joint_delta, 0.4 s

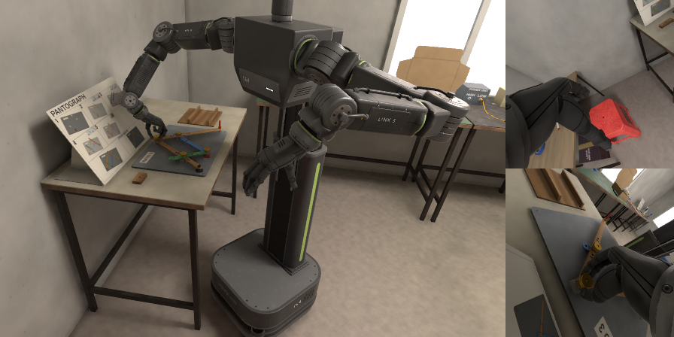R joints 73 73 -122 81 108 -76 -162, 277 -478 45, 0 0 -100, -96 29 0, 26, tips 8 21 104, 20 59 105, 5 58 105, -8 33 49, -18 34 44. L joints 131 104 -124 124 90 -63 -8, 398 371 313, 0 0 -100, -87 50 0, 81, tips 13 10 103, 18 -89 104, 3 -90 105, -11 -90 102, -24 -88 86. Torso joints 789. Base. Camera 804 774 699, -56 -64 -52, -77 63 6

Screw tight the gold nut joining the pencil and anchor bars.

R501497498504487497493501t504499500i500499500m500500500r500500504l500500502 B500500500
